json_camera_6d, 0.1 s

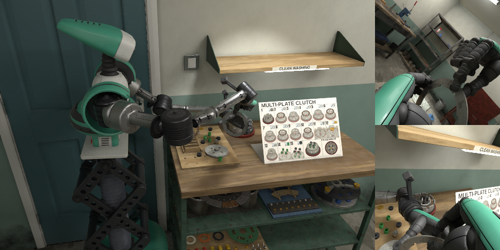R 216 -60 1278, -25 63 73, 56 -52 64, 0, tips 16 36 124, 16 57 126, 6 45 64, -10 42 57, -22 41 51. L 207 -3 1289, -37 40 -83, -93 -10 37, 96, tips 15 18 119, 21 -114 120, 4 -111 122, -13 -108 121, -28 -105 102. Base. Camera 801, 0 -90 -44
{"right": {"position": [0.216, -0.060, 1.278], "rotation": [-0.788, -0.573, 0.226, 0.562, -0.519, 0.644], "gripper": 0.000, "thumb": [0.016, 0.036, 0.124], "index": [0.016, 0.057, 0.126], "middle": [0.006, 0.045, 0.064], "ring": [-0.010, 0.042, 0.057], "little": [-0.022, 0.041, 0.051]}, "left": {"position": [0.207, -0.003, 1.289], "rotation": [-0.065, -0.909, -0.411, -0.925, -0.100, 0.366], "gripper": 0.096, "thumb": [0.015, 0.018, 0.119], "index": [0.021, -0.114, 0.120], "middle": [0.004, -0.111, 0.122], "ring": [-0.013, -0.108, 0.121], "little": [-0.028, -0.105, 0.102]}, "base": [0.000, 0.000, 0.000]}

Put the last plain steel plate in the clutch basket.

{"right": {"position": [0.216, -0.060, 1.278], "rotation": [-0.788, -0.573, 0.226, 0.562, -0.519, 0.644], "gripper": 0.005, "thumb": [0.015, 0.032, 0.124], "index": [0.015, 0.061, 0.126], "middle": [0.006, 0.045, 0.069], "ring": [-0.010, 0.040, 0.063], "little": [-0.021, 0.039, 0.057]}, "left": {"position": [0.207, -0.003, 1.289], "rotation": [-0.065, -0.909, -0.411, -0.925, -0.100, 0.367], "gripper": 0.096, "thumb": [0.015, 0.015, 0.120], "index": [0.020, -0.107, 0.123], "middle": [0.004, -0.110, 0.122], "ring": [-0.013, -0.107, 0.121], "little": [-0.028, -0.105, 0.102]}, "base": [0.000, 0.000, 0.000]}
